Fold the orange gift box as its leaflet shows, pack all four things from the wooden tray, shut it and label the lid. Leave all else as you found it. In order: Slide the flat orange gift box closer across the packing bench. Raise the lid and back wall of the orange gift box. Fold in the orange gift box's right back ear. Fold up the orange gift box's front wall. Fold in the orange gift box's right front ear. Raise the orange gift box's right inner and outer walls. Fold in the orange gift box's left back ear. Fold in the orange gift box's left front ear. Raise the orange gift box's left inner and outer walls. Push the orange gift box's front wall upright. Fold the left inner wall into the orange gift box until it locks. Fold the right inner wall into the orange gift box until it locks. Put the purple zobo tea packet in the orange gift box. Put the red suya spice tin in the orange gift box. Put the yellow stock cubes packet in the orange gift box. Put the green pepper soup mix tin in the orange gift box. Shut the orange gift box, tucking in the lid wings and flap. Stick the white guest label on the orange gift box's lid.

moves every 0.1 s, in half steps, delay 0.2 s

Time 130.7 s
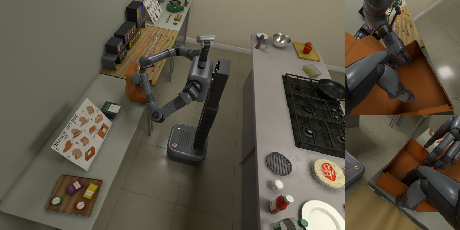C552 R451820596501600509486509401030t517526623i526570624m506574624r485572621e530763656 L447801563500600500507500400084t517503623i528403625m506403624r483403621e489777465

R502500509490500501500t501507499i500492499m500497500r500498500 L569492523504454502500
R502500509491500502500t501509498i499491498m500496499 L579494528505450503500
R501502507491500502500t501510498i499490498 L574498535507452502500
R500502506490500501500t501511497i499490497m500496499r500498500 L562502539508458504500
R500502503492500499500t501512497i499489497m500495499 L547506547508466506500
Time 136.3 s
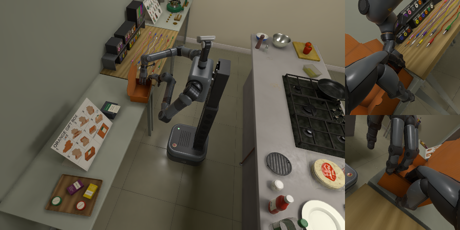C552 R451818599499600493486493401028t517525623i525569624m506569625r485570621e534764658 L477808590480597516575526440085t517503623i528403625m506400624r483403621e502797482

Lm500514502
L493514495
L493496495m500515502e486492509
L491480484490502485500m500514502
L487468466484506482500m500509501
L483454452483510480500m500499500
L480448446482512479500m500490499
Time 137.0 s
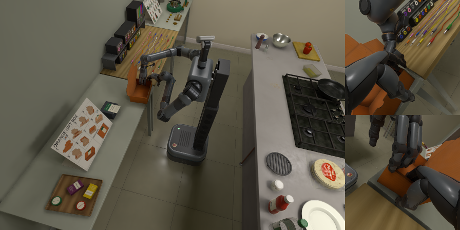C552 R451818599499600493486493401028t517525623i526569624m506569625r485570621e534764658 L476806589484598513576520439079t517503623i528403625m506412626r483403621e500796482

L480450449482512479500m500489498
L480456454483510480500
L488472471490508488500
L495490488m500499500
L500498497497500500500
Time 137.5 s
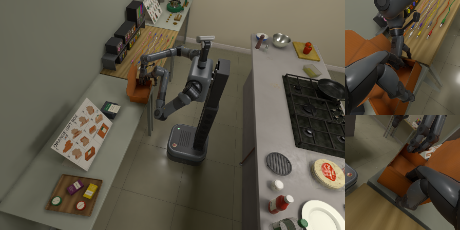C552 R451818599499600493486493401028t517525623i526569624m506569625r485570621e534764658 L471793575503600498571496430083t517503623i528403625m506404625r483403621e493789480

hold
hold
hold
hold
R500492500t500496500i500504500m500504499r500504500 L489492491507508502500
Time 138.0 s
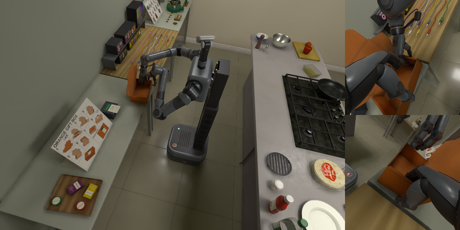C552 R451818599499600493486493401028t517525623i526569624m506569625r485570621e534764658 L470792573505600495570493429084t517503623i528403625m506403625r483403621e492788480

R500480500 L477482482515518503500
R499458498m500503500 L467474470521524503500
R497438500 L459466464522530505500
R497422500 L454456458525532505500
R497418500e492466506 L451448452525532505500
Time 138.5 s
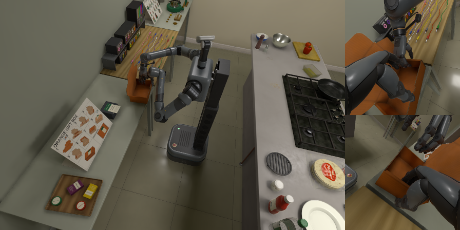C552 R451812599499600493486493401035t517521623i526572624m506573624r485573621e534763659 L465787569503600506559503419084t517503623i528403625m506403625r483403621e495789474

R496420501e492462506 L455442447521526503500
R498430504500502500500 L457438442514518501500
R507456523500520500500 L462436440507510499500
R516478550498542501500 L468432441500502500500
R528488573498562501500 L475430443492494499500
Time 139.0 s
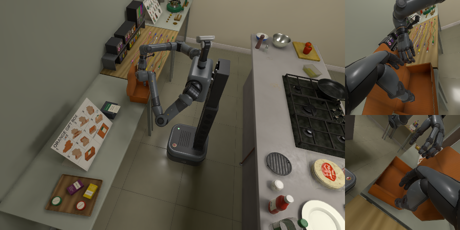C552 R450791600498600493484493402036t517521623i526573624m506573625r485574621e532754661 L452772556504597524538520410084t517503623i528403625m506403625r483403621e497786463

R535484588500574503500 L479430444486488499500
R540480594501578502500 L483432443482482500500
R542478593502578496500 L486436444480478501500
R542478593502576493500 L486444449480478501500
R539480593504574492500 L487452456483480501500e483440480
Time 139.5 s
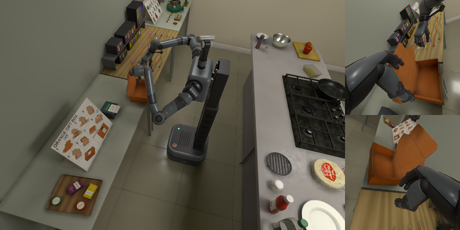C552 R458787622494600496429493430036t517521623i526573624m506573625r485574621e558743671 L445754540502599513547511412084t517503623i528403625m506403625r483403621e490774459

R532484581501562492500 L490462467486486502500e493438470
R523486562502546493500 L494470474490490501500e500444469
R513492534502524496500 L496482485494494500500e502464480
Le500488494
hold
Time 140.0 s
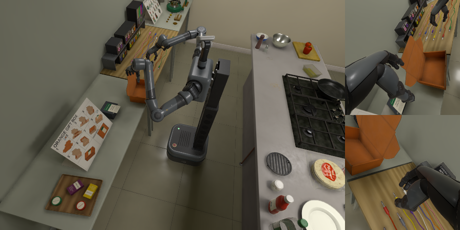C552 R467782642499600500402499479036t517521623i526573624m506573625r485574621e577723670 L443743529500600500559500419084t517503623i528403625m506403625r483403621e487758452

hold
hold
hold
R503498500
R504496499 L501500502
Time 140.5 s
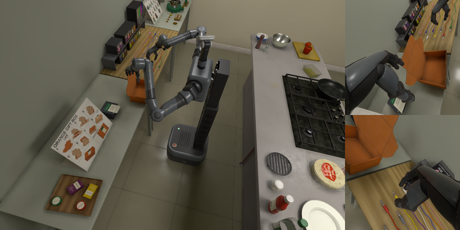C552 R467783643500600500402500480036t517521623i526573624m506573625r485574621e578722670 L442743529500600500559500420084t517503623i528403625m506403625r483403621e487756452

hold
hold
R502500499
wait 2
B500500497
B500500492
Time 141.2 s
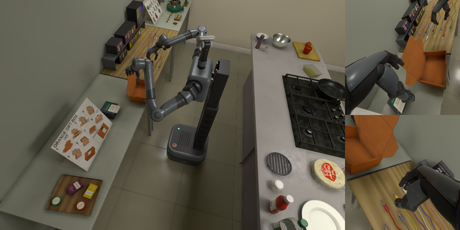C552 R468782642500600500402500480036t517521623i526573624m506573625r485574621e578721669 L443743529500600500559500420084t517503623i528403625m506403625r483403621e487756452

B500500484
B500500477
R503500503500502500500 B500500471
B500500466
L501500502 B500500460
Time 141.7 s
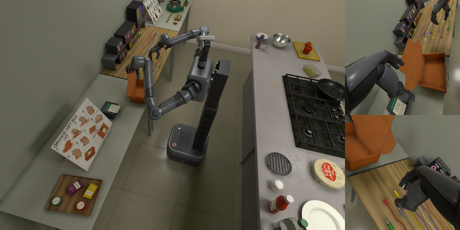C552 R473782648500600500401500485036t517521623i526573624m506573625r485574621e583721669 L442743536500600500555500417084t517503623i528403625m506403625r483403621e483756455

B500500455
B500500449
R501500502 B500500445
B500500439
L501498502 B500500435
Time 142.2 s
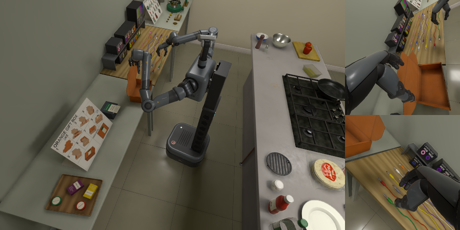C552 R493782664500600500400500502036t517521623i526573624m506573625r485574621e604720667 L443743559500600500541500409084t517503623i528403625m506403625r483403621e471756471

B500500431
R501500502 L501500502 B500500428
B500500424
B500500421
B500500418
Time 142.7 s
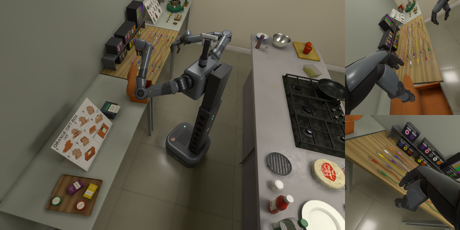C552 R527782682500600500404500527036t517521623i526573624m506573625r485574621e634720657 L452743593500600500516500401084t517503623i528403625m506403625r483403621e457756500

B500500416
B500500415
R502498499 B500500415
B500500414
B500500414
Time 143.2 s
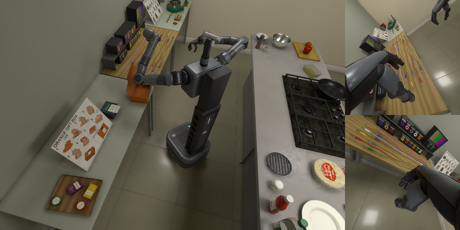C552 R572782691500600500417500556036t517521623i526573624m506573625r485574621e666720634 L474743629500600500485500401084t517503623i528403625m506403625r483403621e450756539

B500500415
B499500416
B499500418
B500500420
B501500423
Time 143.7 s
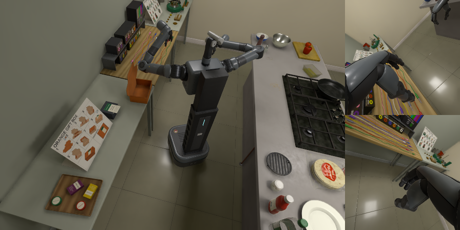C552 R620782685500600500439500579036t517521623i526573624m506573625r485574621e691720601 L507743658500600499455500411084t517503623i528403625m506403625r483403621e456756579

B500500425
B500500429
R499500498 B500500433
B500500437
B500500442
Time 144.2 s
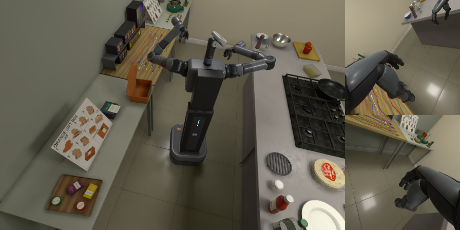C552 R659782668500600500463500593036t517521623i526573624m506573625r485574621e703720567 L543743673500600500431500427084t517503623i528403625m506403625r483403621e472756613

B500500447
R498500501 L497500500 B500500453
B500500458
B500500464
B500500470
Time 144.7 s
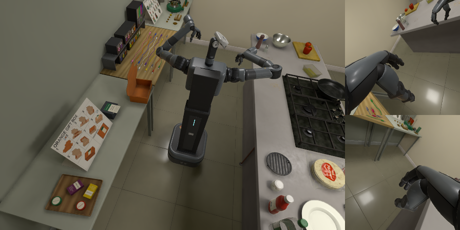C552 R682782649500600500483500599036t517521623i526573624m506573625r485574621e706720540 L570743677500600500418500443084t517503623i528403625m506403625r483403621e490756633

B500500476
L497500500 B500500482
R497500503 B500500488
L497500500
B496500499
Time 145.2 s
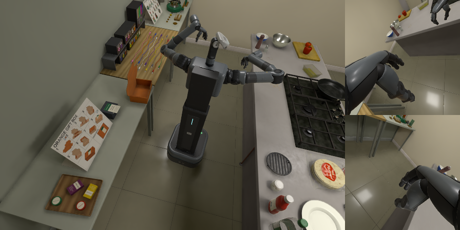C552 R692782638500600500492500600036t517521623i526573624m506573625r485574621e705720526 L583743677500600500413500451084t517503623i528403625m506403625r483403621e500756642

B488500501
B479500501
B470500500
B461500500
R498496494 B453500499
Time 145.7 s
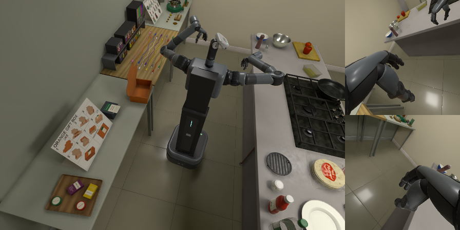C552 R690783633500600500493500600036t517521623i526573624m506573625r485574621e704721521 L581743672500600499413499451084t517503623i528403625m506403625r483403621e499756639

B447500499
B441500499
B436500500
B433500500
B432500500
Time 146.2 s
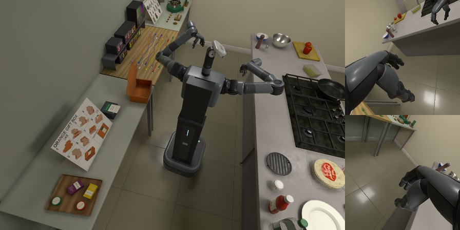C552 R681782606500600500493500600036t517521623i526573624m506573625r485574621e694721496 L572743645500600499413500451084t517503623i528403625m506403625r483403621e490756614

B432500500
B432500500
B435500499
B438500499
B443500500
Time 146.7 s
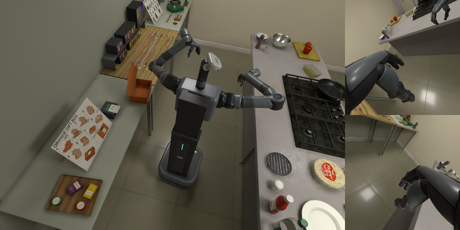C552 R668782570500600500493500600036t517521623i526573624m506573625r485574621e682721461 L559743610500600500413500451084t517503623i528403625m506403625r483403621e477756579

B449500500
B457500500
B465500500
B474500500
B482500500
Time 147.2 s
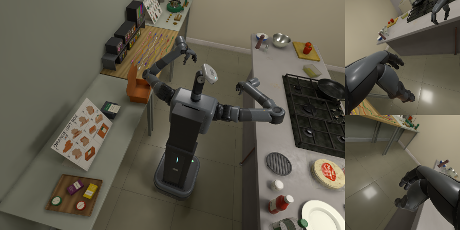C552 R658782544500600500493500600036t517521623i526573624m506573625r485574621e671720433 L549743583500600500413500451084t517503623i528403625m506403625r483403621e467756552

hold
B499500503
B501500510
B500500520
R497498500 B500500529
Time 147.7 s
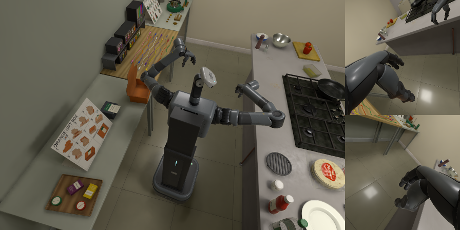C552 R656782538500600500493500600036t517521623i526573624m506573625r485574621e669720425 L547743578500600500413500451084t517503623i528403625m506403625r483403621e464756544

R496496498500498500500 L495498497 B500500537
R497498500 B500500544
B500500550
R500502503 L498500501500498500500 B500500556
R498500501 B500500562
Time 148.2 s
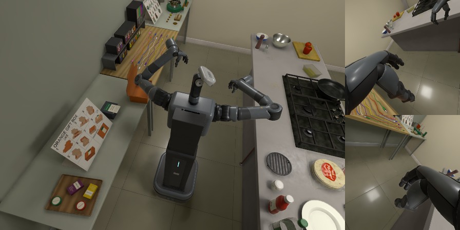C552 R642782553500600500479500598036t517521623i526573624m506573625r485574621e670721440 L529743577500600500420500440084t517503623i528403625m506403625r483403621e453756535

B500500568
B500500573
R497498500 L497500500 B500500577
B500500580
B500500581
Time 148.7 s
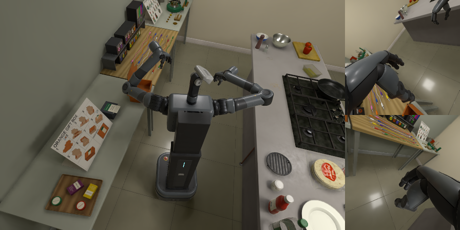C552 R612782574500600500456500590036t517521623i526573624m506573625r485574621e667721471 L496743570500600500438500422084t517503623i528403625m506403625r483403621e434756511

B500500582
B500500583
B500500583
R500500500 B500500582
B500500579
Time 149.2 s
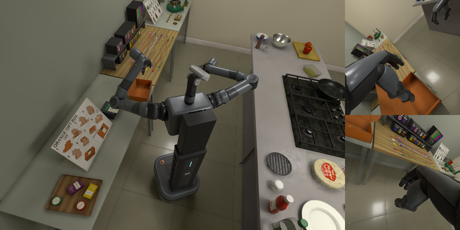C552 R563782590500600500428500570036t517521623i526573624m506573625r485574621e648721514 L455743548500600500467500405084t517503623i528403625m506403625r483403621e416756467

B500500576
L502500499 B500500572
B500500567
R502500499 B500500562
B500500555
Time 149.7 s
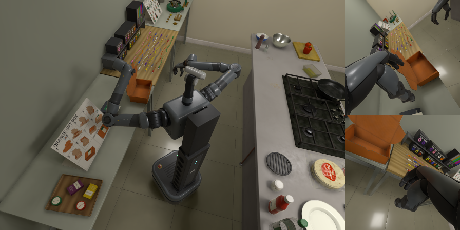C552 R525782591500600500413500549036t517521623i526573624m506573625r485574621e628721537 L431743522500600500493500400084t517503623i528403625m506403625r483403621e414756438

B500500548
R503500500 B500500541
L503500503 B500500534
B500500526
R501500502 B500500518
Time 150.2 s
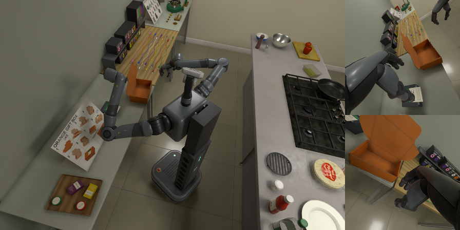C552 R497782585500600500405500532036t517521623i526573624m506573625r485574621e608721552 L418743500500600500511500401084t517503623i528403625m506403625r483403621e417756412

R504500502 L501498502 B500500509
L501498502500502500500
hold
hold
hold
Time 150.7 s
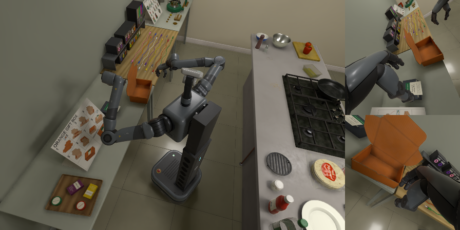C552 R491782583500600500404500527036t517521623i526573624m506573625r485574621e601721556 L416743494500600500515500401084t517503623i528403625m506403625r483403621e419756405

hold
L488512476502500499500
L475524448503500497500
L461536420506498498500
L450546401506498498500
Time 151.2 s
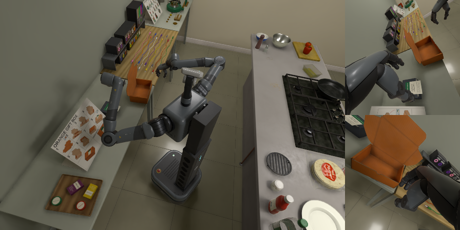C552 R491782583500600500404500528036t517521623i526573624m506573625r485574621e601721555 L414745492501600501515500401084t517503623i528403625m506403625r483403621e420757403

L444552387506498495500
L442556382506498495500e561562430
L446556378506496498500e566562442
L451554374506494498500
L455552370506494498500
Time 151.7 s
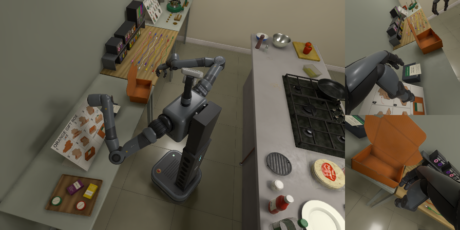C552 R491782583500600500404500527036t517521623i526573624m506573625r485574621e601720556 L399759460504600509518508402084t517503623i528403625m506403625r483403621e436775379

L460552366507492499500e569522439
L464550365506490500500e569516442
L470546363504490502500
L474546364504488502500e559520471
L479546363504484502500e562502458
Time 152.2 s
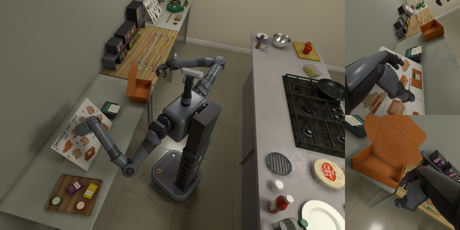C552 R491782583500600500404500527036t517521623i526573624m506573625r485574621e601721556 L389772427504599516525514404084t517503623i528403625m506403625r483403621e451782367

L482544364504482502500e557500462
L483546362503480503500e546504477
L480548365498478501500
L475552369494476500500
L467558374490472501500
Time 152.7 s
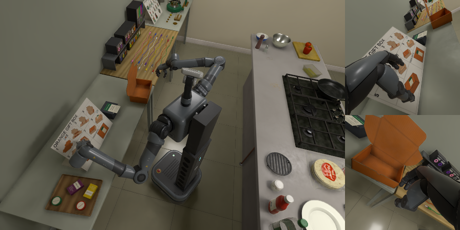C552 R491782583500600500404500527036t517521623i526573624m506573625r485574621e601721556 L383784390499598520540519410084t517503623i528403625m506403625r483403621e466785359

L457562381486470499500
L449566396482472494500
L442566413481474493500
L446554436482478494500
L458540457483484496500
